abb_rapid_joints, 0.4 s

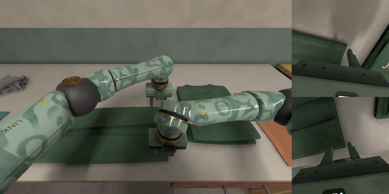R joints 88 26 -94 124 -139 108 65, 356 -65 841, -1 0 -100, -1 -100 0, 44. L joints 92 -10 -91 45 115 -101 -93, 578 -56 843, 0 0 -100, 2 -100 0, 44. Torso joints 255. Base. Head 0 45. Camera 183 0 1292, 71 0 -71, 0 -100 0
T_ROB_R: MoveAbsJ [87.9,26.1,-93.8,124.5,-139.3,108.1,64.8], vmax, fine, tool0;
T_ROB_R: g_MoveTo 44.1;
T_ROB_L: MoveAbsJ [92.4,-9.6,-91.2,44.7,115.0,-101.2,-92.8], vmax, fine, tool0;
T_ROB_L: g_MoveTo 44.4;
Set_torso [254.8];
Set_base [0.0,0.0,0.0];
Set_head [0.0,45.0];

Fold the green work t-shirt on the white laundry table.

T_ROB_R: MoveAbsJ [86.6,25.9,-94.9,123.2,-140.6,106.8,64.6], vmax, fine, tool0;
T_ROB_L: MoveAbsJ [90.9,-9.8,-91.6,44.8,113.3,-99.6,-93.1], vmax, fine, tool0;
Set_base [0.1,0.1,0.0];
Set_head [0.0,45.1];
